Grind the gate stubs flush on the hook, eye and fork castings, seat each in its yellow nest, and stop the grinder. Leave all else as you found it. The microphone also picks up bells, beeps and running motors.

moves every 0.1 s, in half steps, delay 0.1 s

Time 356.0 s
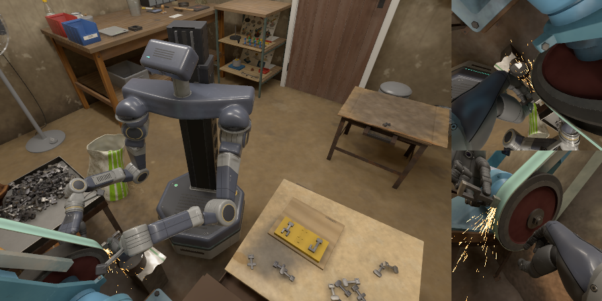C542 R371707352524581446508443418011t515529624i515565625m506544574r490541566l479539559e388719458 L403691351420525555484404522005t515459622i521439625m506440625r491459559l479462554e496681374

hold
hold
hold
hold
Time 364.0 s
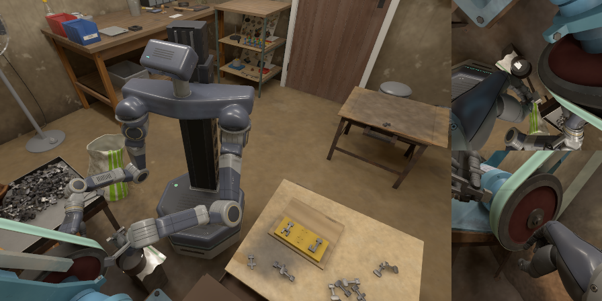C542 R371707352524581446508443418011t515529624i515565625m506544574r490541566l479539559e388719458 L406690355419525554485404522005t515458622i522438626m506439625r491459559l479462554e501684375

hold
hold
R516484538 L527498533494508503500
R531472573 L551500561489516504500
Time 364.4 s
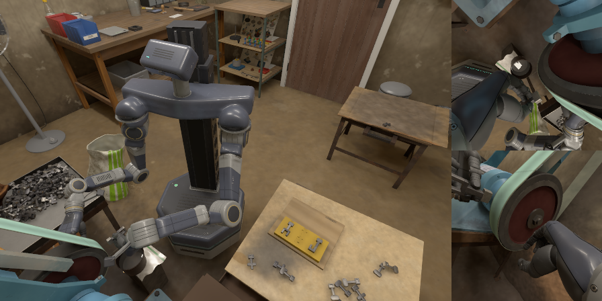C542 R371707353525581446508443418011t515529624i515565625m506544574r490541566l479539559e388719458 L406690355420525554486404523005t515458622i522438626m506439625r491459559l479462554e501684375

R535464587 L563498553483520505500
R531460584 L564496526478520504500
R516450572503496506500 L565498498474520505500
R502438563506492511500e449496508 L563498479473520505500
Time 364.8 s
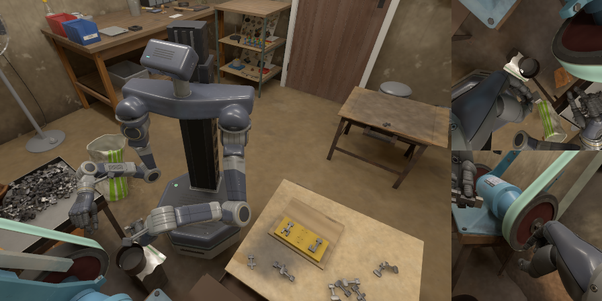C542 R377699371524580446508443419011t515529624i515565625m506544574r490541566l479539559e403721460 L420690365427530561493408538005t515458622i522438626m506439625r491459559l479462554e510692379

R490426553509490515500e392484511 L564496471470520504500
R480418545509490517500e361468511 L562496472470518504500
R477412539509490517500 L564496471470518504500
R479416537509490515500 L560496474472518503500e542496506
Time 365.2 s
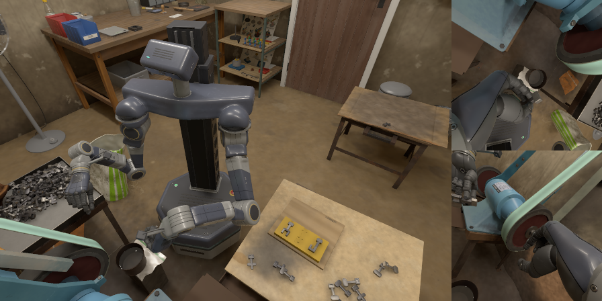C542 R374683381517586452520449416011t515529624i515565625m506544574r490541566l479539559e384717462 L434690358434542563503418557005t515458622i522438626m506439625r491459559l479462554e519692380

R489448525506494509500 L538496484484510503500e529496502
R496482509 L513498495494504501500
hold
hold
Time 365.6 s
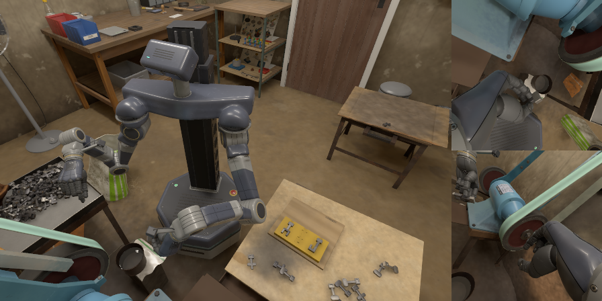C542 R371674386514589456525454415011t515529624i515565625m506544574r490541566l479539559e366709463 L441690355438547562508425565005t515458622i522438626m506439625r491459559l479462554e525692381

L500498502
hold
L500498502
L498498502
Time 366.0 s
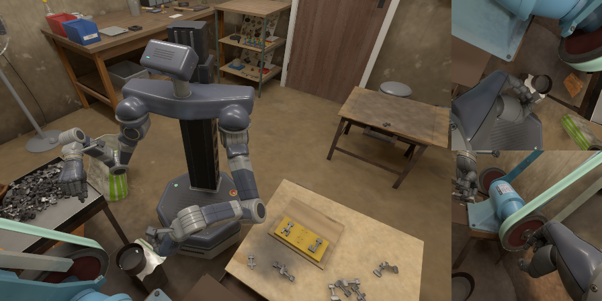C542 R371674386514589456525453415011t515529624i515565625m506544574r490541566l479539559e366709463 L441690355438547562508425565005t515458622i522438626m506439625r491459559l479462554e525692381

hold
hold
R502498502
hold
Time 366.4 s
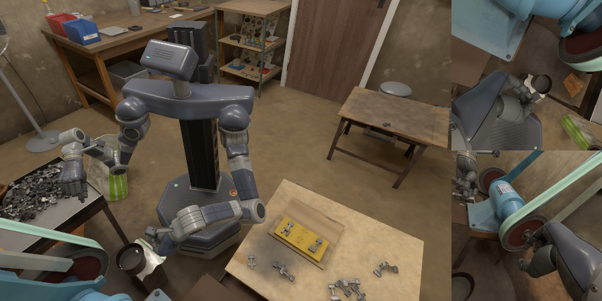C542 R371674386514589456525453415011t515529624i515565625m506544574r490541566l479539559e366709463 L440690356438547562508425565005t515458622i522438626m506439625r491459559l479462554e524692381

B500500501
B500500506
B500500515
B500500524
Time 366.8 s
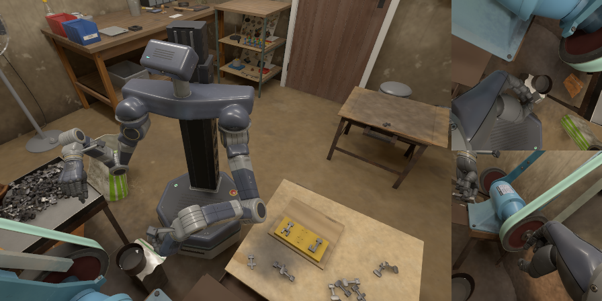C542 R372674384515588456526453416011t515529624i515565625m506544574r490541566l479539559e366709462 L442690355437547562507425565005t515458622i522438626m506439625r491459559l479462554e525692381

B500500532
B500500540
B500500548
B500500554
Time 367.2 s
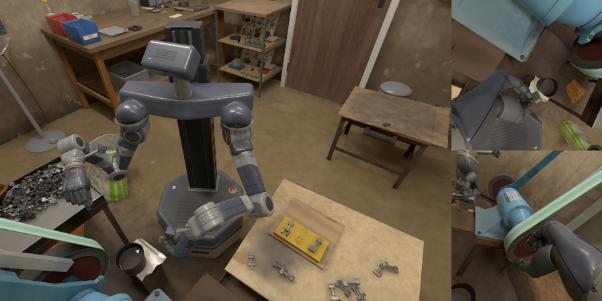C542 R382674375519588458535453419011t515529624i515565625m506544574r490541566l479539559e367709453 L454690354431547555500425566005t515458622i522438626m506439625r491459559l479462554e533692387

B500500560
B500500566
B500500571
B500500575
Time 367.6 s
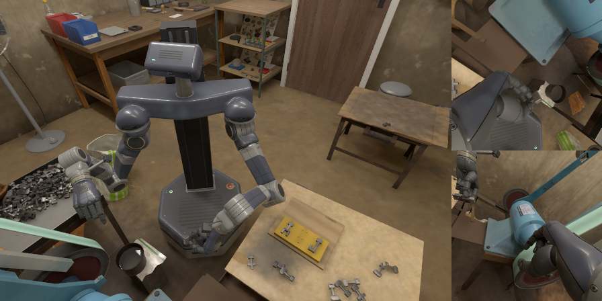C542 R400674362527589462550453427011t515529624i515565625m506544574r490541566l479539559e371709436 L475690354422547541488425565005t515458622i522438626m506439625r491459559l479462554e546692401

B500500578
B500500580
B500500581
B500500582
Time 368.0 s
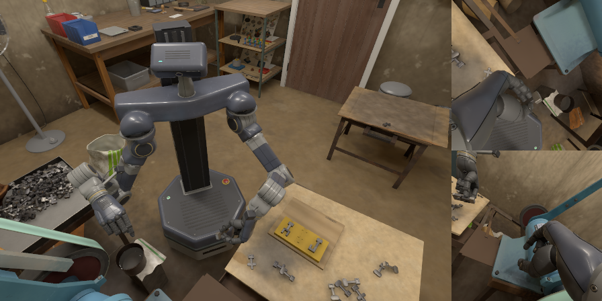C542 R427674350535589469566454441011t515529624i515565625m506544574r490541566l479539559e381709416 L502690361414547521473425560005t515458622i522438626m506439625r491459559l479462554e559692423

B500500582
B500500581
B500500579
B500500576
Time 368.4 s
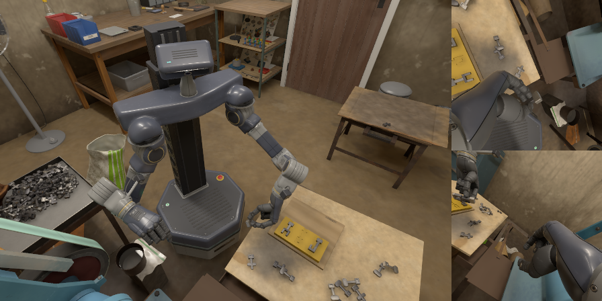C542 R457674345541589479578454459011t515529624i515565625m506544574r490541566l479539559e396709397 L527690374412547499459425551005t515458622i522438626m506439625r491459559l479462554e567692448

B500500572
B500500567
B500500561
B500500555
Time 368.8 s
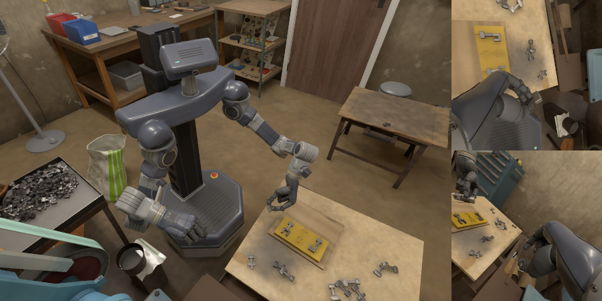C542 R483674347545589488585454477011t515529624i515565625m506544574r490541566l479539559e413709384 L545690390414547481449425542005t515458622i522438626m506439625r491459559l479462554e569692472

B500500549
B500500542
B500500533
B500500525
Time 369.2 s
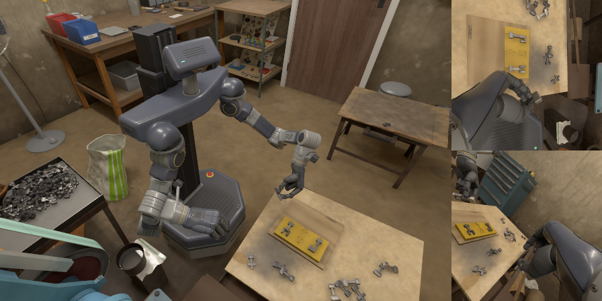C542 R500674351546589495588454489011t515529624i515565625m506544574r490541566l479539559e426709378 L555690402418547469444425534005t515458622i522438626m506439625r491459559l479462554e567692488

B500500517
B500500509
hold
hold
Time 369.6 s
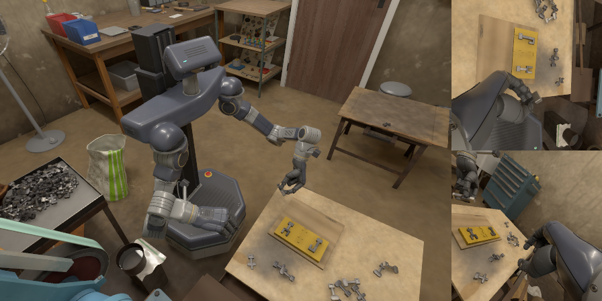C542 R505674353546589497588454493011t515529624i515565625m506544574r490541566l479539559e431709376 L558690407419547465442425531005t515458622i522438626m506439625r491459559l479462554e566692494

hold
hold
L504506501495512493500
L510512500487526486500
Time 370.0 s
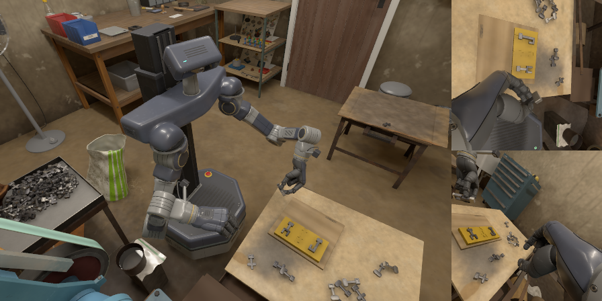C542 R505674353546589497588453493011t515529624i515565625m506544574r490541566l479539559e431709376 L558690406419548466442425533005t515458622i522438626m506439625r491459559l479462554e566692494

L513514502485530485500
L511514502485530485500
L511514502485530485500
L510514500485530485500
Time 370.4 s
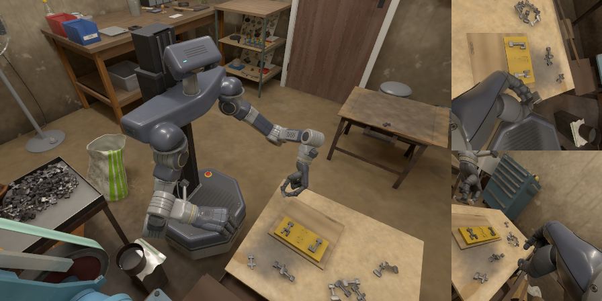C542 R505674353546589497588453493011t515529624i515565625m506544574r490541566l479539559e431709376 L561693407419553477443435551005t515458622i522438626m506439625r491459559l479462554e566692494

L510514500487530484500
L508512500487530484500
L511512502485530485500
L511514502485530485500
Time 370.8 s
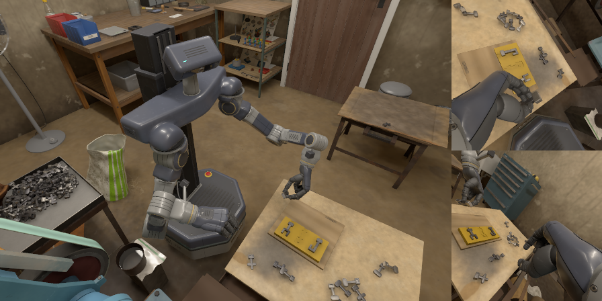C542 R505674353546589497588453493011t515529624i515565625m506544574r490541566l479539559e431709376 L563697407422562491452449571005t515458622i522438626m506439625r491459559l479462554e566692494

L509514502485528485500
L509514502485530485500
L509514502485530485500
L508512500485530485500e506492499
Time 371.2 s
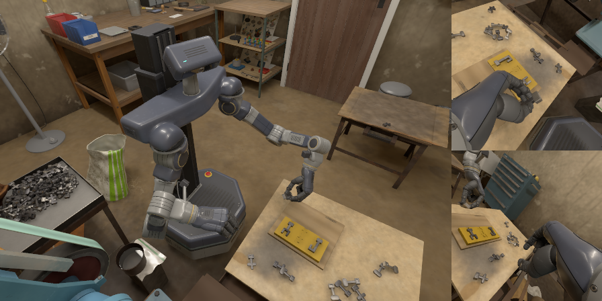C542 R505674353546589497588453493011t515529624i515565625m506544574r490541566l479539559e431709376 L566701408429570501465463586005t515458622i522438626m506439625r491459559l479462554e566692494

L509512502485530485500
L511514502487530484500
L509514502487530484500
L507514503485530485500
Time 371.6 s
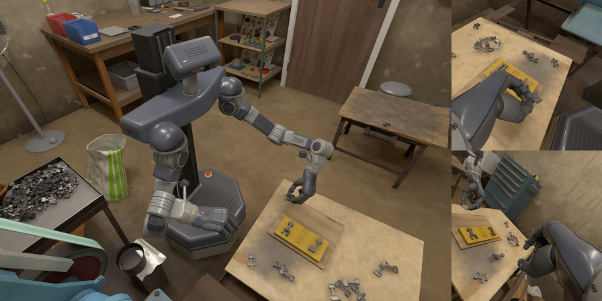C542 R505674353546589497588453493011t515529624i515565625m506544574r490541566l479539559e431709376 L568705408438578509482476595005t515458622i522438626m506439625r491459559l479462554e567690493

L507512503485530485500
L509514502485530485500
L509514502485530485500
L509514504485530485500
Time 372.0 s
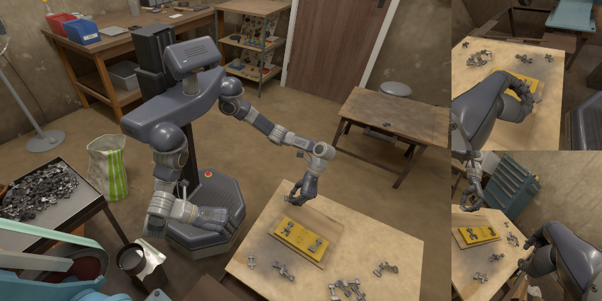C542 R505674353546589497588453493011t515529624i515565625m506544574r490541566l479539559e431709376 L571709409450586512503488599005t515458622i522438626m506439625r491459559l479462554e567690492

L509512504485530485500
L509512504485530485500
L507514503487530484500
L507514503487530484500
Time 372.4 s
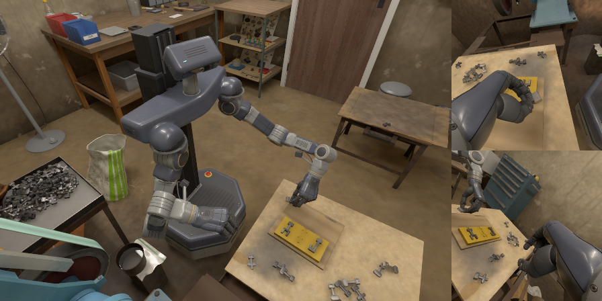C542 R505674353546589497588453493011t515529624i515565625m506544574r490541566l479539559e431709376 L573712409464592512525497597005t515458622i522438626m506439625r491459559l479462554e567690492

L507514505485530485500
L509514504485530485500e503496504
L507516505485530485500e505494503
L507514505485530485500
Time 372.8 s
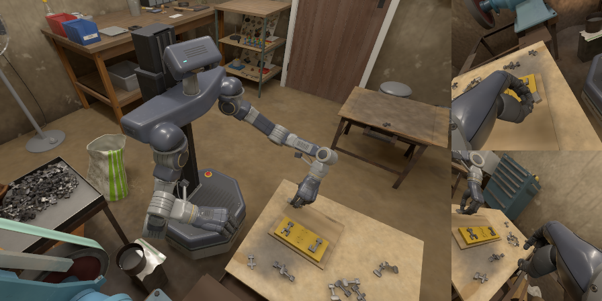C542 R505674353546589497588453493011t515529624i515565625m506544574r490541566l479539559e431709376 L576716410477597508546503589005t515458622i522438626m506439625r491459559l479462554e567689491

L505514505485530485500
L505518505487528484500
L505530505492520489500
L507542503495512495500
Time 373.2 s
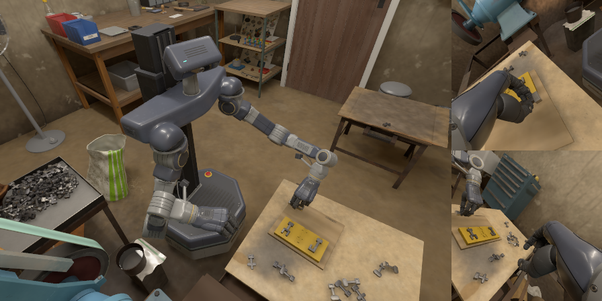C542 R505674353546589497588453493011t515529624i515565625m506544574r490541566l479539559e431709376 L577720410489599502564505576005t515458622i522438626m506439625r491459559l479462554e567689492

L504552501
L500552502
L498540502
L500524502
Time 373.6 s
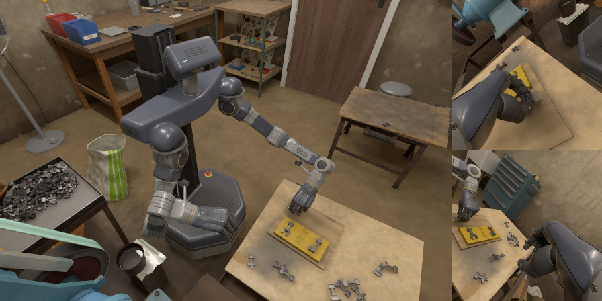C542 R505674353546589497588453493011t515529624i515565625m506544574r490541566l479539559e431709376 L578731410491600501567506574005t515458622i522438626m506439625r491459559l479462554e565692491

L498514500
L498512500
hold
hold
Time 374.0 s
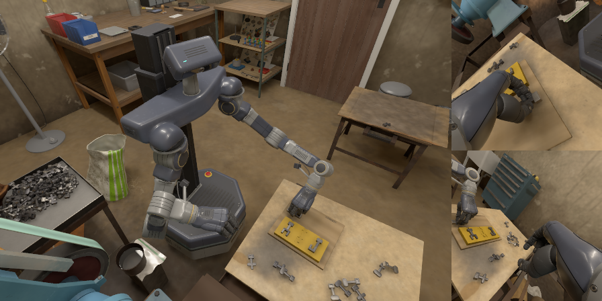C542 R505674353546589497588453493011t515529624i515565625m506544574r490541566l479539559e431709376 L578735410491600501567506574005t515458622i522438626m506439625r491459559l479462554e564693491

L500498502
hold
hold
hold
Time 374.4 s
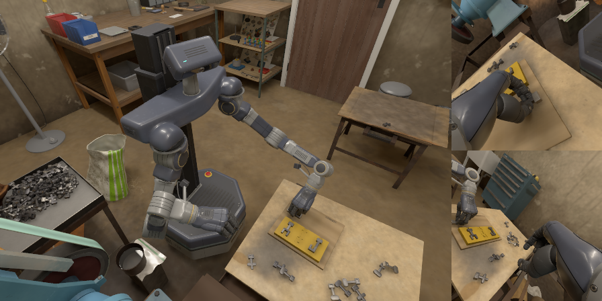C542 R505674353546589497588453493011t515529624i515565625m506544574r490541566l479539559e431709376 L578735410491600501567506574005t515458622i522438626m506439625r491459559l479462554e564694491

L500498502
hold
hold
L500498502t500501499i500501500m500495500
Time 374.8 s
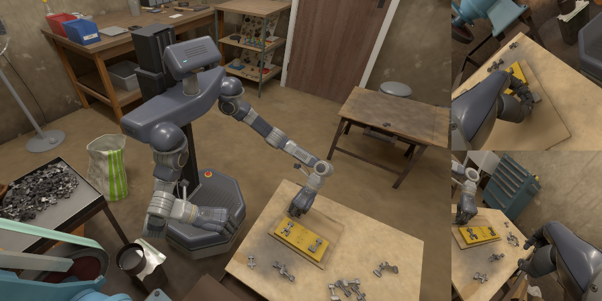C542 R505674353546589497588453493011t515529624i515565625m506544574r490541566l479539559e431709376 L578735410491600501567506574005t515458622i522438626m506439625r491459559l479462554e564694491

Lt499511500i500501500m501495499
Lt500511500i500501500m501495499
Lt499513501i500501500m501495499
Lm501494499
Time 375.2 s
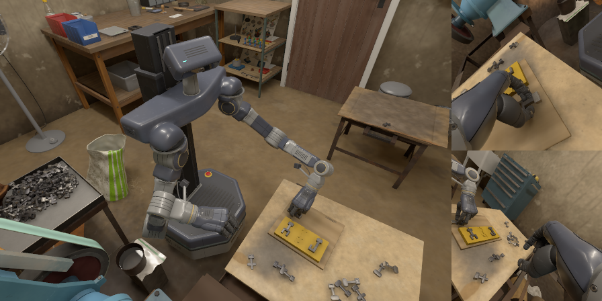C542 R505674353546588497588453493011t515529624i515565625m506544574r490541566l479539559e431709376 L578735410491600501567506574018t515468622i522438626m508434624r491459559l479462554e564694491

Lt499503501m500493500
Lm500491501
Lm500490502
Lm501491501
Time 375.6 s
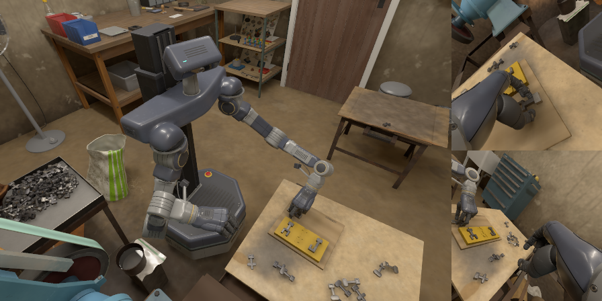C542 R505674353546589497588453493011t515529624i515565625m506544574r490541566l479539559e431709376 L578735410491600501567506574027t514473623i522438626m508424624r491459559l479462554e564694491

hold
hold
Lm500499500
R503500504500498500500
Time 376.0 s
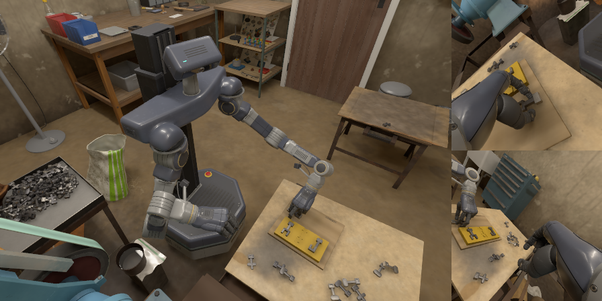C542 R505674353546589497588453493011t515529624i515565625m506544574r490541566l479539559e431709376 L578735410491600501567506574031t514473623i522438626m509417625r491459559l479462554e564694491

R529516521497488507500 L500492500
R559534541494476511500 L500482500
R575542552492470514500 L502460502
R578542556493470516500 L505440505498498498500t500501500m499500500
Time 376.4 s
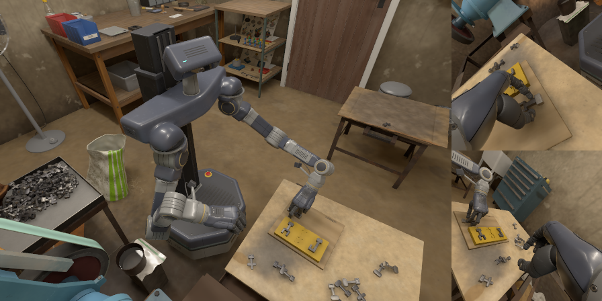C542 R513679359541591500591459505011t515529624i515565625m506544574r490541566l479539559e434709375 L578732410491600501567506574031t514473623i522438626m509417625r491459559l479462554e564693491

R578542554493470516500 L510444508496488499500t499503500m497499500e510490520
R578544554494470513500 L517462513494476499500t499504501m496499500
R578544554494470513500e541484468 L526476517490468500500t499504501
R576542554492470514500 L529482521487464498500
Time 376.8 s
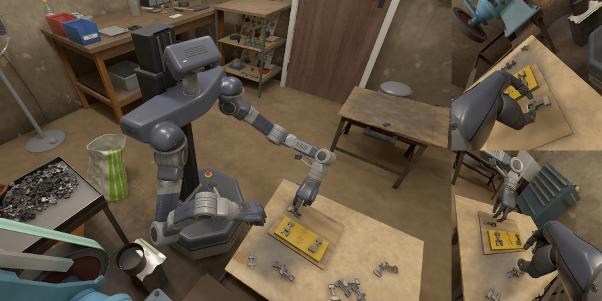C542 R528688369531595503592469525011t515529624i515565625m506544574r490541566l479539559e442707370 L581723412492600497560507580033t513475623i522438626m506416625r491459559l479462554e566692495

R578542554492470514500 L529484521489464498500
R578542554494468513500 L531484521489464498500t500501500
R578544554494468513500 L530484519489464498500
R578544554492470514500 L528484519488464500500
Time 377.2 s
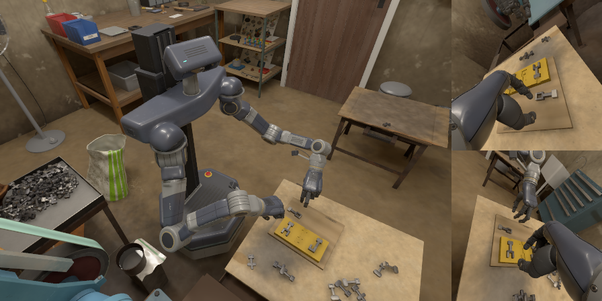C542 R544698381519598505586481547011t515529624i515565625m506544574r490541566l479539559e455702362 L588719416495599487536514592036t513478624i522438626m505416625r491459559l479462554e561698504

R578544554492470514500 L529484521487464498500
R578542554494470511500e588462493 L531484521489464498500
R576544554494470511500e590460503 L528484519489464498500
R574546553494472511500e591462515 L528482519489464498500
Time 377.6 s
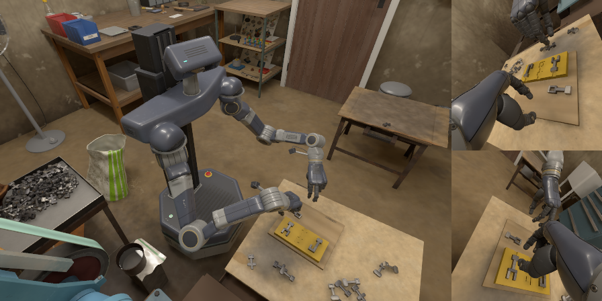C542 R561708393507600503574493567011t515529624i515565625m506544574r490541566l479539559e473694359 L595716419501597478510522597036t513478624i522438626m505416625r491459559l479462554e555703509

R558548546496480509500 L528482519489464498500
R539548533499490504500 L528484519489464498500
R527550525 L528484517489464498500
R521550522500500498500 L528484517489464498500
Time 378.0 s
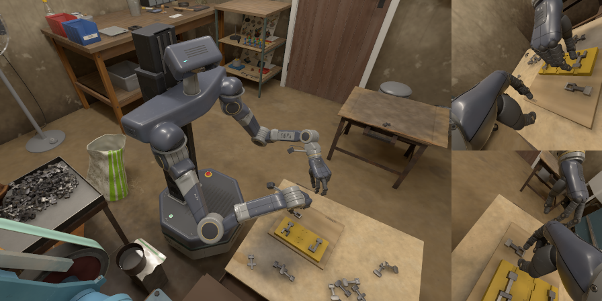C542 R574720403499600500563500578011t515529624i515565625m506544574r490541566l479539559e488689363 L602712424510595470481531593036t513478624i522438626m505416625r491459559l479462554e549707512

R511532516 L528484519489464498500
L528482519489464498500e478512504
L528482517489464498500
L525484515489466498500
